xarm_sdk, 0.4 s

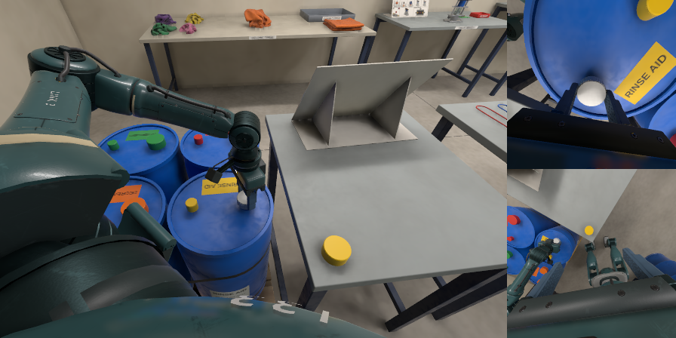R 414 46 478, 0 0 -100, 0 -100 0, 110. L 373 312 30, -1 0 -100, 42 91 0, 49. Base. Head 40 44. Camera 92 53 500, 55 46 -69, 64 -77 0
right.set_servo_cartesian([414.0, 46.1, 477.7, -180.0, 0.0, 0.0])
right.set_gripper_position(850)
left.set_servo_cartesian([372.5, 311.5, 30.1, 179.9, -0.4, 155.4])
left.set_gripper_position(378)
base.move(0.0, 0.0, 0.0)
head.move(40.0, 44.0)

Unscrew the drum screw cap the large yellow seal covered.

right.set_servo_cartesian([413.8, 45.9, 477.8, -180.0, 0.0, 0.0])
left.set_servo_cartesian([372.4, 310.2, 31.1, 179.9, -0.4, 196.3])
left.set_gripper_position(303)
base.move(-0.2, 0.1, 0.0)
